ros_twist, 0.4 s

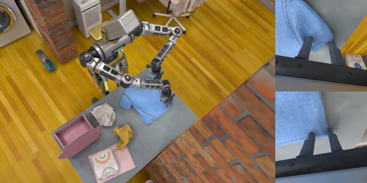R 585 121 17, 44 -1 -90, 4 100 0, 32. L 381 183 16, 30 -2 -95, 4 100 0, 41. Base. Camera 803 -556 1546, -27 33 -90, 65 76 8

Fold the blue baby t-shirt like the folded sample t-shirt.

right_twist: {linear: {x: 0.000, y: -0.005, z: -0.003}, angular: {x: 0.00, y: -0.01, z: -0.02}}
right_gripper: {position: 0.022}
left_twist: {linear: {x: 0.000, y: -0.008, z: 0.000}, angular: {x: 0.01, y: 0.00, z: 0.00}}
left_gripper: {position: 0.031}
cmd_vel: {linear: {x: 0.000, y: 0.000}, angular: {z: 0.000}}
